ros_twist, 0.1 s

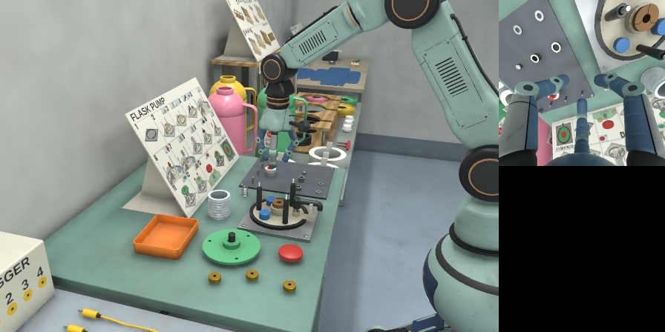R 457 -134 108, 1 -1 -100, 81 59 0, 43, tips 0 -30 147, 26 15 147, -25 15 147. Base. Camera 222 915 568, 26 -87 -41, -96 -29 1

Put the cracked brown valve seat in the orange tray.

twist: {linear: {x: -0.076, y: 0.219, z: 0.025}, angular: {x: 0.00, y: 0.00, z: 0.00}}
gripper: {position: 0.044}
thumb: {thumb_x: 0.000, thumb_y: 0.000, thumb_z: 0.000}
index: {index_x: 0.000, index_y: 0.000, index_z: 0.000}
middle: {middle_x: 0.000, middle_y: 0.000, middle_z: 0.000}
cmd_vel: {linear: {x: 0.000, y: 0.000}, angular: {z: 0.00}}
